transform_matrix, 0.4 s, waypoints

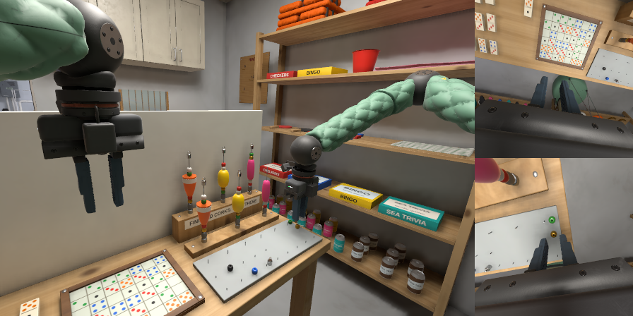R 608 -109 59, 0 0 -100, 5 -100 0, 23. L 568 410 257, 0 0 -100, 5 -100 0, 24. Camera 215 438 401, 77 -58 -25, -60 -80 3
right matrix: 0.999 0.051 0.003 0.608 0.051 -0.999 -0.003 -0.109 0.003 0.003 -1.000 0.059; gripper: 0.023
left matrix: 0.999 0.047 -0.001 0.568 0.047 -0.999 -0.003 0.410 -0.001 0.003 -1.000 0.257; gripper: 0.024

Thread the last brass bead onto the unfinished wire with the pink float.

right matrix: 0.999 0.051 0.002 0.608 0.051 -0.999 -0.004 -0.108 0.002 0.004 -1.000 0.023
left matrix: 0.999 0.046 -0.001 0.568 0.046 -0.999 -0.003 0.410 -0.001 0.003 -1.000 0.257
